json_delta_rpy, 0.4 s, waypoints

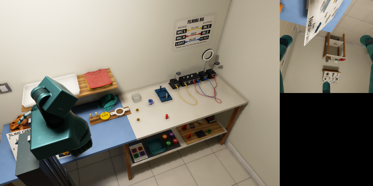R -223 468 1173, -66 -13 -74, -10 -96 26, 144, tips 0 -80 153, 69 40 153, -69 40 153. Base. Camera 181 -584 2196, 25 69 -68, 93 -36 -2

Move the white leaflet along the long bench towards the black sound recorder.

{"arm": {"position": {"x": 1.1, "y": 6.5, "z": 0.0}, "grip": 1.00, "thumb": {"thumb_x": 0.0, "thumb_y": 0.5, "thumb_z": -0.9}, "index": {"index_x": 0.9, "index_y": 0.7, "index_z": -1.0}, "middle": {"middle_x": -1.0, "middle_y": 0.8, "middle_z": -0.9}}, "base": {"forward": -0.1, "left": 0.0, "turn_left": 0.0}}
